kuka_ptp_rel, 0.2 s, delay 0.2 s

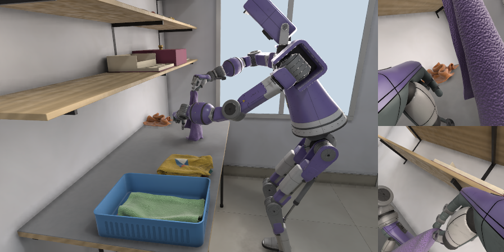R joints 119 70 -110 112 20 -2 67, 562 -167 300, 46 40 -79, 60 51 61, 0, tips 16 41 123, 23 55 126, 7 45 62, -10 43 56. L joints 70 -2 -33 45 72 -42 -49, 639 -102 93, 12 -42 -90, -58 70 -41, 29, tips 15 -16 124, 15 -77 126, 6 -43 75, -10 -40 66. Torso joints 454. Base. Camera 262 1302 569, 21 -92 -32, -98 -21 -3

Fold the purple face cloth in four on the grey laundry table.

R: PTP_REL {A1 0.12, A2 0.01, A3 -0.07, A4 0.07, A5 0.02, A6 -0.05, A7 0.01}
L: PTP_REL {A1 2.22, A2 -2.54, A3 -4.93, A4 -5.51, A5 6.23, A6 3.44, A7 -2.90}
L: GRIP(29.1)
